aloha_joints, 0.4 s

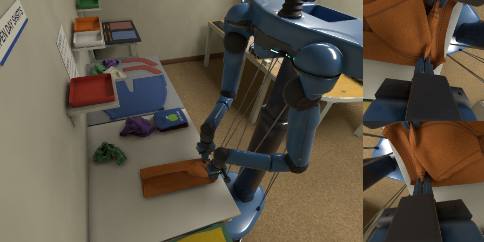R joints -43 -20 112 4 -87 -44, 253 -36 22, 2 10 -99, 100 -6 1, 6. L joints -30 -24 114 5 -87 -64, 261 90 20, 1 -10 -99, -100 6 -2, 5. Torso joints 741. Base. Camera 659 623 1023, -26 -68 -68, -94 33 3
[-0.522, -0.415, 1.991, 0.084, -1.513, -1.110, 0.05, -0.748, -0.345, 1.947, 0.062, -1.523, -0.766, 0.06, 0.741, 0.000, 0.000, 0.000]

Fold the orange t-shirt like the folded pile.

[-0.588, -0.483, 2.148, 0.034, -1.525, -1.046, 0.00, -0.826, -0.401, 2.099, -0.008, -1.554, -0.685, 0.00, 0.741, 0.000, 0.000, 0.000]
